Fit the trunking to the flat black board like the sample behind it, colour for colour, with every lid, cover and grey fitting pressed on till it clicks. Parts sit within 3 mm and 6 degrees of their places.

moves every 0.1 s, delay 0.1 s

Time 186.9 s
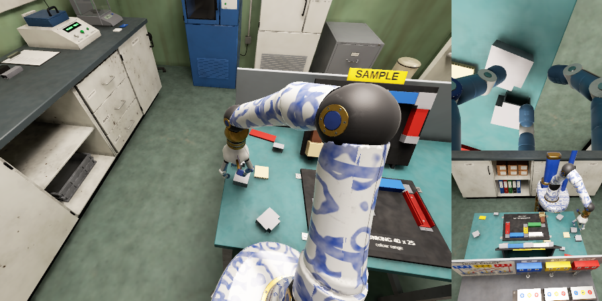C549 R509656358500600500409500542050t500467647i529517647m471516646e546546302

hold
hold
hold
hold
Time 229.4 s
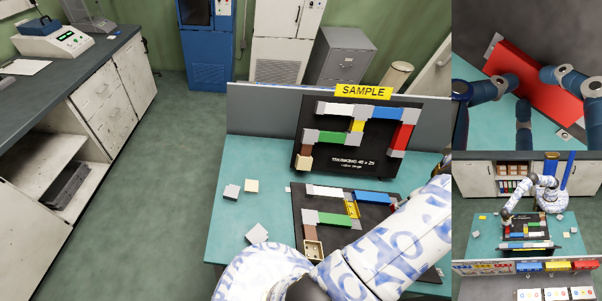C549 R660674317498597477508523597029t500482644i524509646m477508646e603570292

Rt500502500
hold
hold
hold
Rm512498496
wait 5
R499502500m512497496
R500504500t500497501i490498497m509499497
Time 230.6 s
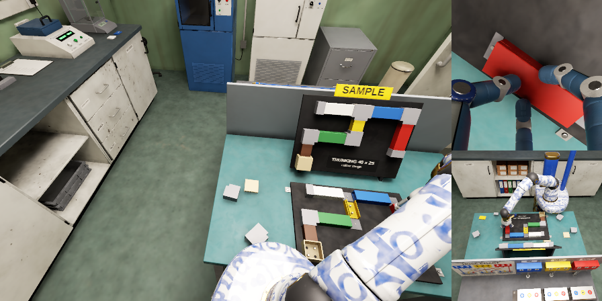C549 R660674317498597477508523597028t500484644i524509646m477508646e603570292

Rt500491502i497502499m502503499
Rt500485502i504506500m495507500
R500500500t500486502i506507501m494508501
R500498501i506508501m493508501
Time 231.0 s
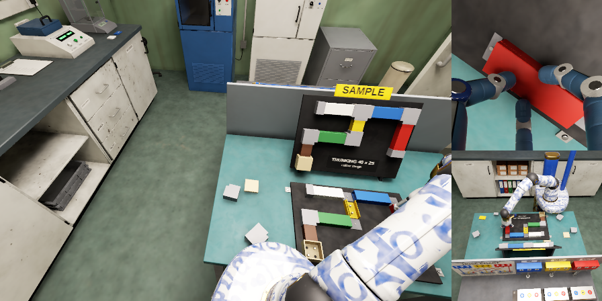C549 R660675317498597477508523597034t500476645i524509646m477510646e603571292

R499493501i503506501m497504501
R499487500i501502500
R500484500
R500484500i500499500
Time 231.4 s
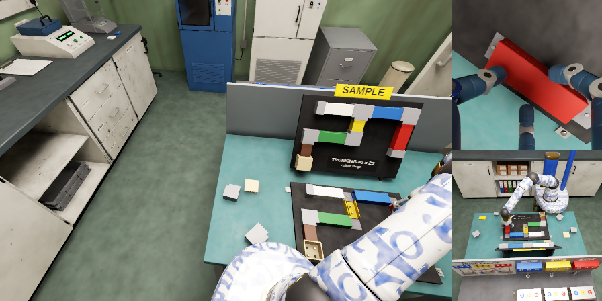C549 R659672317499597477508523597051t500467646i529517647m471517647e602569292

R500490500
hold
R500499500500501500500
hold
